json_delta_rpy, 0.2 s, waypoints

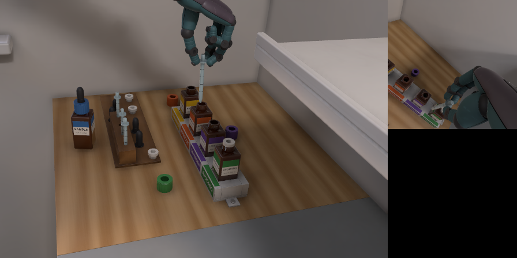R 488 -351 264, -1 1 -100, 87 -50 -2, 10, tips 16 32 124, 24 57 125, 6 57 125, -10 42 60, -22 40 54. Base. Camera -84 -709 534, 71 46 -53, 57 -82 7

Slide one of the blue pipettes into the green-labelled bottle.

{"arm": {"position": {"x": 2.6, "y": -61.6, "z": -12.7}, "rotation": {"roll": 0.3, "pitch": 0.2, "yaw": -0.1}, "grip": 0.00, "thumb": {"thumb_x": -0.2, "thumb_y": 5.1, "thumb_z": -0.9}, "index": {"index_x": -1.3, "index_y": -2.7, "index_z": -0.8}, "middle": {"middle_x": -0.2, "middle_y": -2.1, "middle_z": -1.3}, "ring": {"ring_x": 0.0, "ring_y": 0.1, "ring_z": -0.2}, "little": {"little_x": 0.6, "little_y": 0.2, "little_z": 0.7}}, "base": {"forward": -0.1, "left": 0.0, "turn_left": 0.0}}
